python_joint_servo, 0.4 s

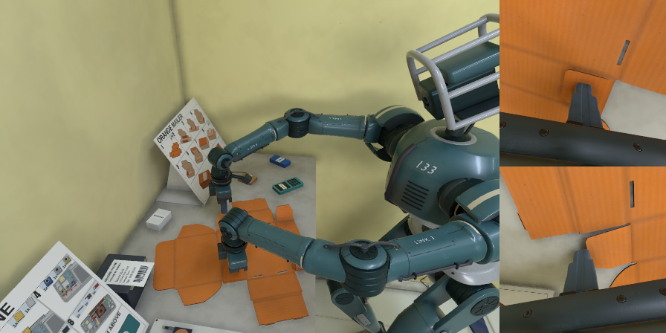R joints 92 22 -104 52 -81 81 -156, 612 -205 29, 0 -1 -100, -9 100 -1, 0. L joints 86 12 -95 55 -81 74 -133, 590 40 20, 2 -21 -98, -9 97 -21, 0. Torso joints 324. Base. Camera 599 656 742, -8 -84 -53, -99 10 -2
right.servo_j([1.601, 0.388, -1.819, 0.911, -1.415, 1.409, -2.721])
right.gripper.move(0.000)
left.servo_j([1.506, 0.209, -1.660, 0.964, -1.421, 1.292, -2.318])
left.gripper.move(0.000)
torso.move(0.324)
base.move(0.000, 0.000, 0.000)

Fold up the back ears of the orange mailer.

right.servo_j([1.640, 0.344, -1.778, 0.915, -1.377, 1.453, -2.685])
right.gripper.move(0.001)
left.servo_j([1.491, 0.200, -1.666, 0.944, -1.423, 1.285, -2.330])
